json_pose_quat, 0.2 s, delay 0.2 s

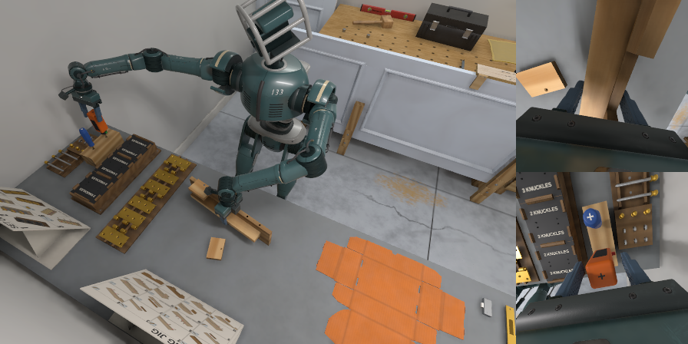R 420 -702 207, 20 1 -98, 8 -100 1, 66. L 498 55 63, 0 0 -100, -99 16 0, 62. Base. Camera 929 385 1067, -54 -26 -80, -46 89 2
{"right": {"position": [0.420, -0.702, 0.207], "rotation": [0.002, -0.994, -0.041, -0.103], "gripper": 0.066}, "left": {"position": [0.498, 0.055, 0.063], "rotation": [0.002, 0.647, -0.763, 0.000], "gripper": 0.062}, "base": [0.000, 0.000, 0.000]}

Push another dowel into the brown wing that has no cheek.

{"right": {"rotation": [0.002, -0.994, -0.041, -0.104]}, "left": {"position": [0.489, 0.012, 0.062], "rotation": [0.001, 0.646, -0.763, 0.001]}}
